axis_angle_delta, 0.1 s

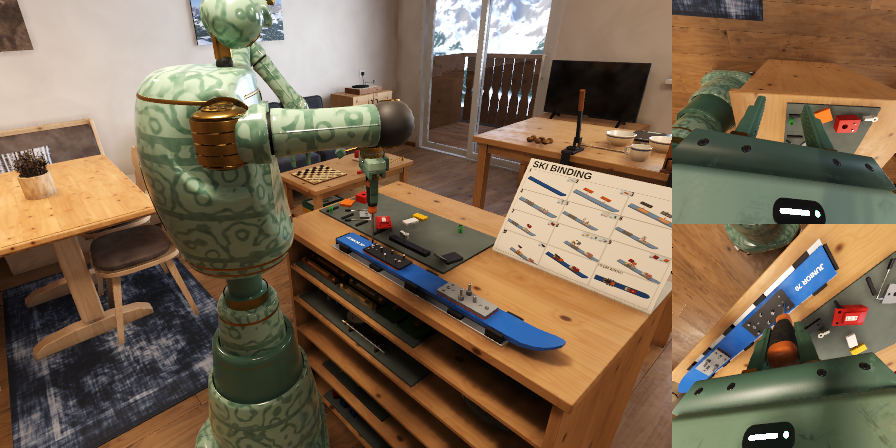R 381 63 209, 1 1 -100, -4 100 1, 29. L 210 523 184, 0 -1 -100, 94 34 0, 50. Base. Camera 141 -987 653, 11 89 -44, 99 -15 -4

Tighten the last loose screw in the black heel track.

right position: 0.1 -0.1 0.0; rotation: -0.01 -0.01 1.00 27.9; gripper: 2.1
left position: 0.0 0.0 0.0
base: 0.0 0.0 0.0
